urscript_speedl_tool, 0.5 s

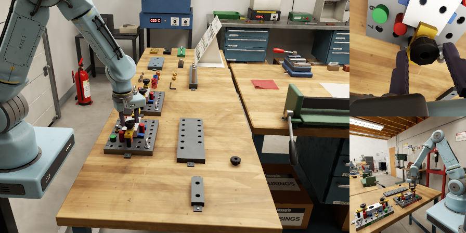R -168 504 943, 0 100 1, 87 -1 50, 41. Base. Camera 600, 1 45 89, 100 -2 0

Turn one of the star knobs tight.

speedl(in_tool([-0.020, 0.011, 0.001, 0.00, 0.00, -1.30]), a=5)
rq_move(110)
set_base([0.000, 0.000, 0.000])
